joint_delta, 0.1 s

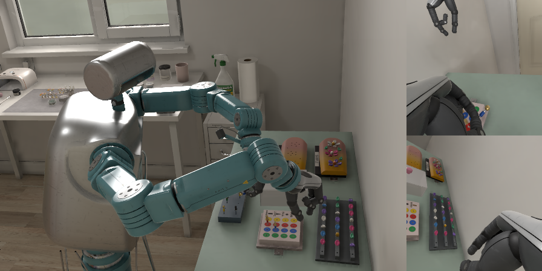R joints -32 108 65 74 116 -72 -28, 576 -481 217, 5 3 -100, 89 46 6, 5, tips 15 33 124, 15 61 125, 7 44 74. L joints 109 -10 -86 64 105 -54 15, 484 -231 110, -35 -17 -92, -45 89 0, 0, tips 18 -39 106, 19 -52 107, 6 -44 64. Torso joints 150. Base. Camera 325 -1342 879, 4 89 -45, 99 -9 -9

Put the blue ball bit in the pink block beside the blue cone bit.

R499500499500500501500500t500500500i500500500m500500500 L492536503534504528572500t501498499i501502498m500500500 B500500500
